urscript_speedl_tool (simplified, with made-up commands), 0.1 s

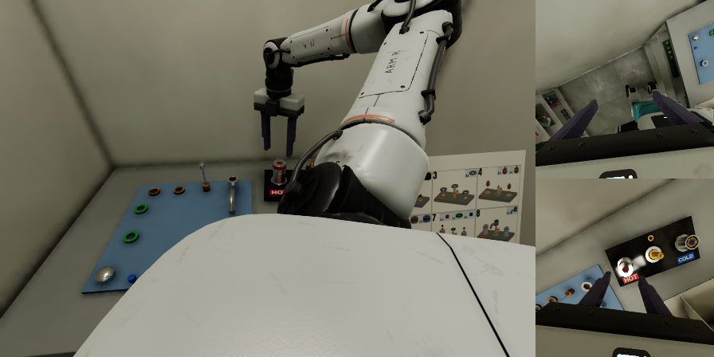R 32 351 622, 2 100 4, 87 1 -50, 64. L -278 12 -237, 0 100 0, 18 0 98, 128. Base. Head -79 37. Camera 1390, 0 60 80, 100 0 0

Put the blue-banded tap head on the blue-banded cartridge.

right: speedl(in_tool([-0.224, -0.024, -0.023, 0.00, 0.21, 0.00]), a=5)
right: rq_move(127)
left: speedl(in_tool([0.000, 0.000, 0.000, 0.00, 0.00, 0.00]), a=5)
left: rq_move(0)
set_base([0.000, 0.000, 0.00])
set_head([0.00, 0.00])
